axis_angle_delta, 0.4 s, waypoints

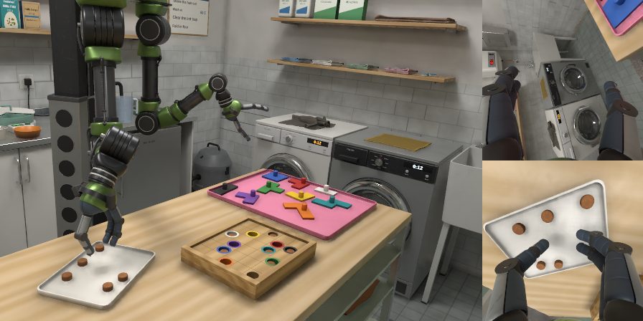R 265 -634 60, 0 0 -100, 33 94 1, 42, tips 0 -30 146, 12 29 147, -12 29 147. L 518 271 194, 88 16 -44, -44 -8 -90, 126, tips 0 75 145, 12 -74 147, -12 -74 147. Base. Camera 684 -1443 548, -12 95 -29, 99 15 7

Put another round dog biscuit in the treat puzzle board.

right position: -4.0 -1.2 -2.0; rotation: -0.24 0.39 -0.89 1.5; gripper: 4.2; thumb: 0.0 0.0 0.0; index: 0.0 0.0 0.0; middle: 0.0 0.0 0.0
left position: 0.0 0.0 0.0
base: 0.0 0.0 0.0
